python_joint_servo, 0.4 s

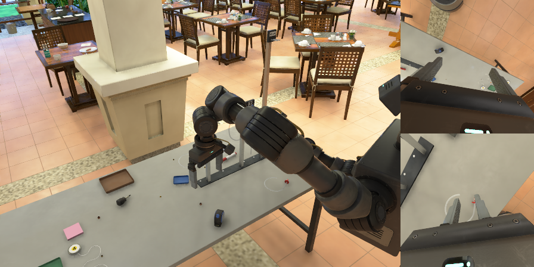R joints 26 9 -10 90 -36 -106 -82, 585 -296 114, 24 -35 -91, -84 -55 -1, 34. L joints -31 147 32 92 -73 46 130, 509 404 522, 0 0 -100, 0 100 0, 110. Torso joints 818. Base. Camera -63 988 1194, 61 -60 -53, -72 -69 -4
right.servo_j([0.457, 0.160, -0.179, 1.568, -0.630, -1.844, -1.437])
right.gripper.move(0.034)
left.servo_j([-0.535, 2.562, 0.564, 1.603, -1.278, 0.794, 2.277])
left.gripper.move(0.110)
torso.move(0.818)
base.move(0.000, 0.000, 0.000)

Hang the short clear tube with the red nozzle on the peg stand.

right.servo_j([0.442, 0.066, 0.030, 1.494, -0.542, -1.882, -1.476])
